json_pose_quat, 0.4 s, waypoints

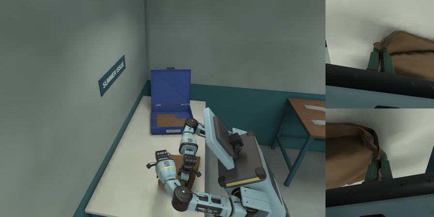R 420 43 112, 16 12 -98, 0 99 12, 8. L 552 45 111, -4 13 -99, 0 -99 -13, 7. Base. Camera 394 940 1292, 14 -82 -55, -98 -17 1
{"right": {"position": [0.420, 0.043, 0.112], "rotation": [0.079, 0.003, 0.995, 0.060], "gripper": 0.008}, "left": {"position": [0.552, 0.045, 0.111], "rotation": [0.066, -0.998, -0.002, 0.018], "gripper": 0.007}, "base": [0.000, 0.000, 0.000]}

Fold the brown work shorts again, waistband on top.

{"right": {"position": [0.420, 0.030, 0.124], "rotation": [0.077, 0.005, 0.993, 0.086], "gripper": 0.005}, "left": {"position": [0.552, 0.032, 0.124], "rotation": [0.091, -0.996, -0.003, 0.017], "gripper": 0.004}}
